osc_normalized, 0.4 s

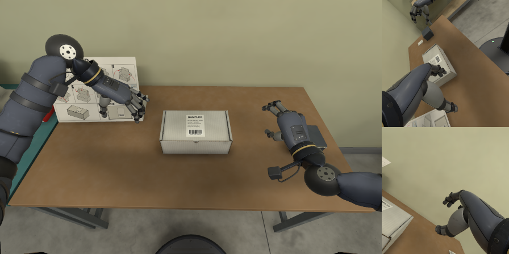R 487 -246 1054, 75 14 -64, 63 10 77, 61, tips 15 9 125, 24 85 126, 6 85 126, -10 40 66, -21 39 60. L 501 225 1058, 0 18 -98, 0 98 18, 88, tips 15 5 124, 24 -98 125, 7 -97 125, -13 -111 120, -38 -123 85. Base. Head 0 52. Camera 125 0 1482, 62 0 -79, 0 -100 0

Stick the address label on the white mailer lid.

done
